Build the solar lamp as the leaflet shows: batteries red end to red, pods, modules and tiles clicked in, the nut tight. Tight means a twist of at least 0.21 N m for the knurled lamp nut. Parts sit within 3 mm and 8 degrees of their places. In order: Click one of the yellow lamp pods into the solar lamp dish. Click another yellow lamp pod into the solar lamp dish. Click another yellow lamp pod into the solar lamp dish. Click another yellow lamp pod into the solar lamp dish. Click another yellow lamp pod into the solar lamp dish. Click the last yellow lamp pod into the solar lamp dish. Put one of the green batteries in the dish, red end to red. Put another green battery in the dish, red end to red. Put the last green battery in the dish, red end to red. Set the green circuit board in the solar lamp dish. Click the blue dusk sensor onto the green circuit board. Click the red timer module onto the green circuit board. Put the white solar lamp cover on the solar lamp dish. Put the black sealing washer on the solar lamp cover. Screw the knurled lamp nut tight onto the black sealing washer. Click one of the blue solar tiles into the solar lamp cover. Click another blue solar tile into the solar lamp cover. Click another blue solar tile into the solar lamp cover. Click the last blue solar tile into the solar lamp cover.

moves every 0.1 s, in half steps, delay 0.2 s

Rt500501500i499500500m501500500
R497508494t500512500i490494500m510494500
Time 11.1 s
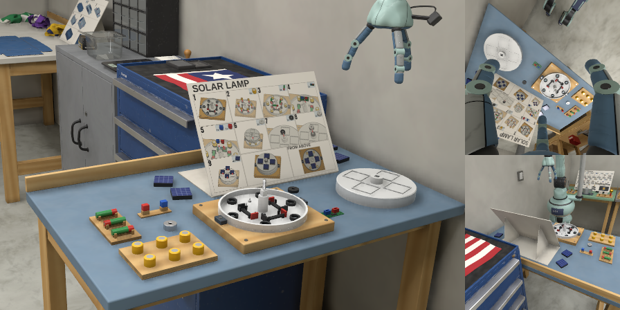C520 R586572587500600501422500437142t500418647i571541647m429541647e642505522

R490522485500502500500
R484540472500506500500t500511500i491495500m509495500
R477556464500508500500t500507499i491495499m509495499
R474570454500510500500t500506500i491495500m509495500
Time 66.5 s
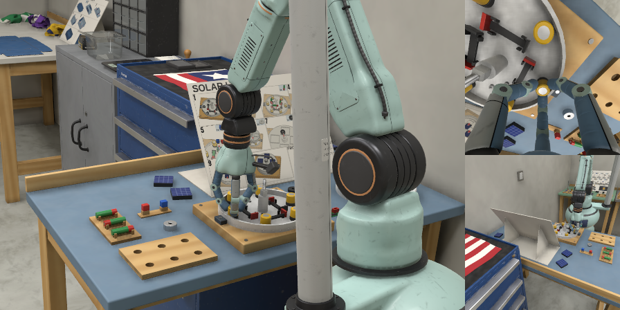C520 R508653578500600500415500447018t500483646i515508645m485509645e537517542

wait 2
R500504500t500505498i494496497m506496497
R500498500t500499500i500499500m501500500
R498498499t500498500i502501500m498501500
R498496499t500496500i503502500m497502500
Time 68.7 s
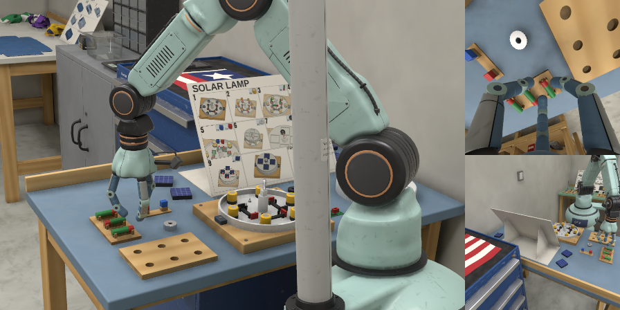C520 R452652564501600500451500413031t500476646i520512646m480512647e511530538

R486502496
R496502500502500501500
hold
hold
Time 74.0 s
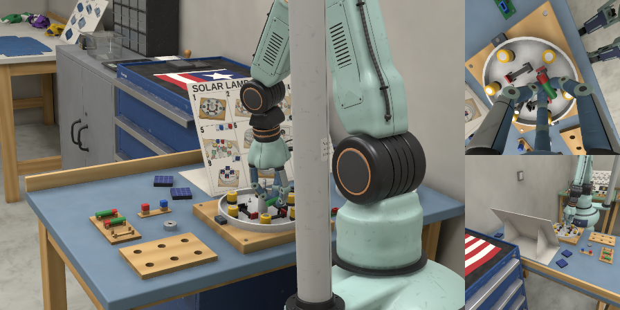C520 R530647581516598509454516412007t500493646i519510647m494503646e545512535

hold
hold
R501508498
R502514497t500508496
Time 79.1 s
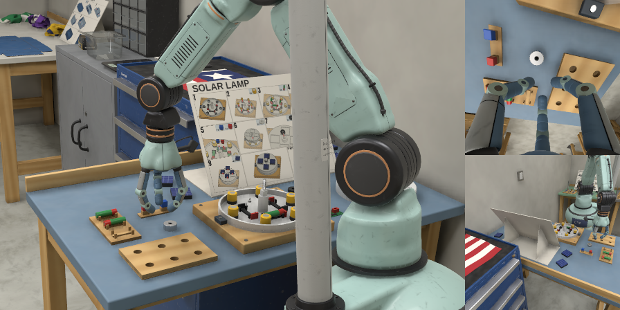C520 R467647567500600500524500403032t500476647i521512647m479512647e519524538

R437516505501472503500
R444514505499478502500
R458510506499486502500
R470506504501492503500
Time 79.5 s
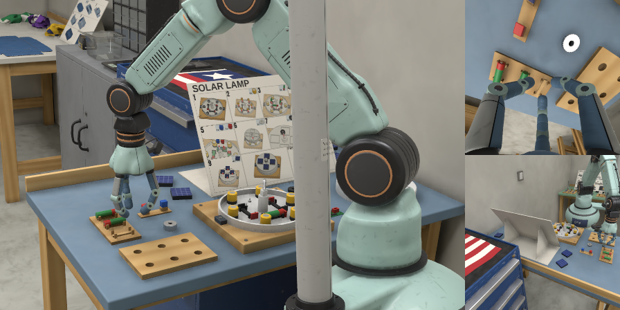C520 R450651568501600500550500413032t500476647i521512647m479512647e510533539

R486502501
R496500500500498500500
hold
hold
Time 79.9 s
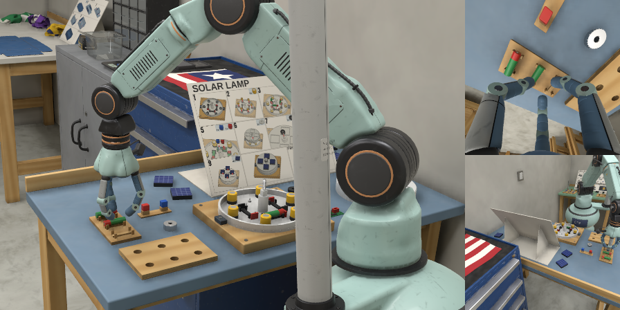C520 R443653569500600500556500417032t500476647i521512647m479512647e505537540

R498512503500504500500
R497524505500508500500
R498530503
R499528502502504501500
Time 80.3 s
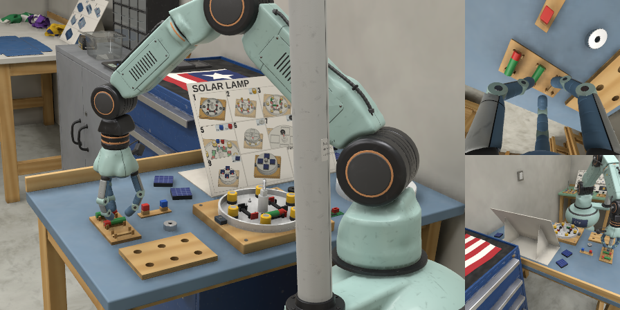C520 R443653569500600500556500417032t500476647i521512647m479512647e505538540

R500522500
R500516500500500500500t500503500i496497500m505497500
Rt500501500
Ri495497500
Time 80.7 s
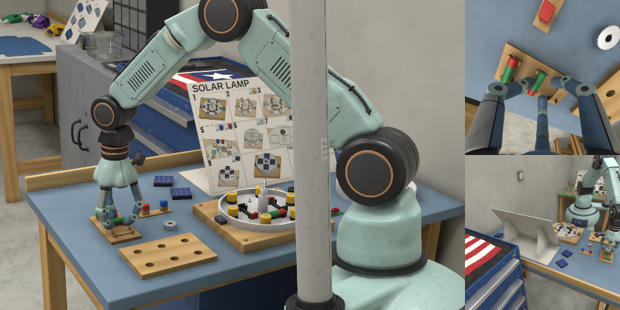C520 R443659570500600500553500415032t500476647i521512647m479512647e503541542

Ri495497500m505497500
Ri495497500m505497500
Ri495497500m505497500
Ri495497499m505497499
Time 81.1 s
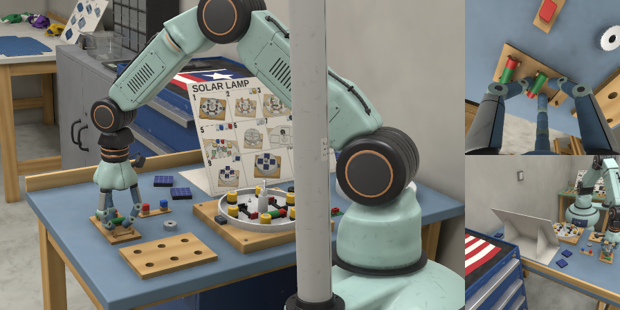C520 R443660570500600500553500415025t500475647i516509647m484509647e502542542

Ri495497499m505497499
Ri495497500m505497500
Ri496498500
Ri496498500m504498500
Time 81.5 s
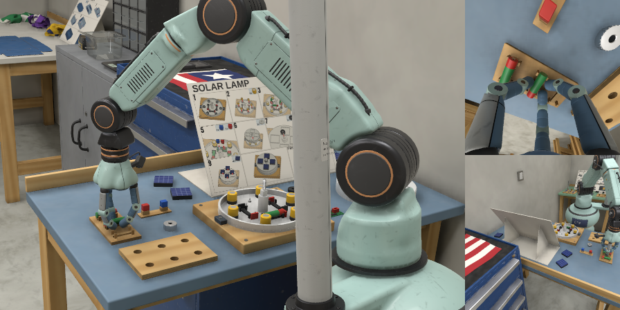C520 R443660570500600500553500415016t500475647i510506646m490506646e502542542

Rt500502499
Rt500506498i495497497m505497497
Rt500510496i491495493m509495493
Rt500514494i486492490m514492490
Rt500514494
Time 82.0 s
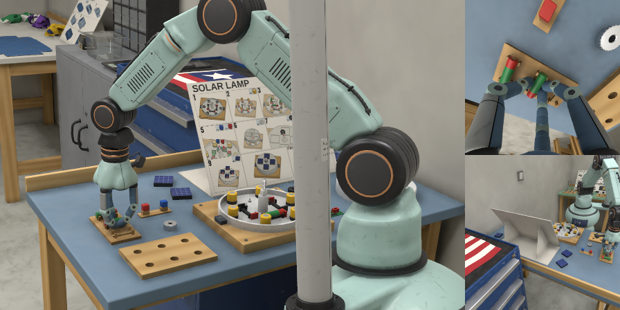C520 R443660570500600500553500415010t500476647i507503646m494503647e502542542

R501496498
R501484498t500513495
R504468500500502500500
R526460508502508501500
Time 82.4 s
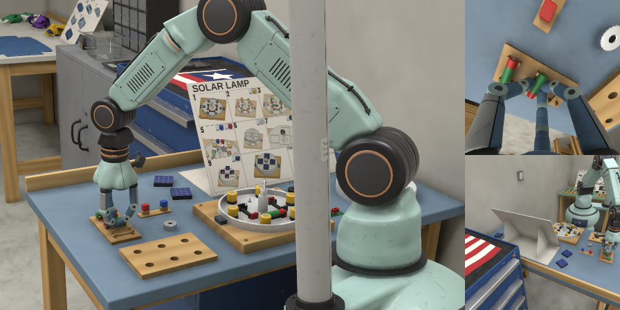C520 R443660570500600500553500415007t500477646i506502645m494502645e502542542

R551458515503514499500
R573462521504522498500
R587466522505532499500
R594470524508538498500
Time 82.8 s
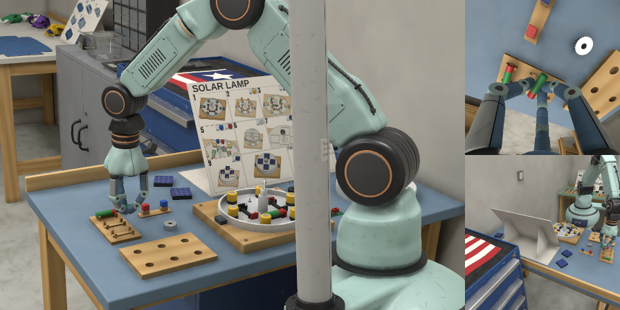C520 R450651572500600502546501411007t500478646i506503645m495503645e508535541

R595472527508540498500
R595472527508542498500
R593474526508544498500
R593474526510546499500
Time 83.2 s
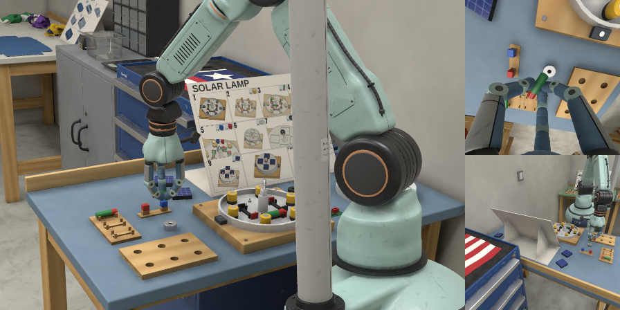C520 R471645577501600507519506402007t500478646i506503645m495503645e521524539

R593474526512548500500
R595472527511550502500
R593472526511550502500
R593472526512550503500
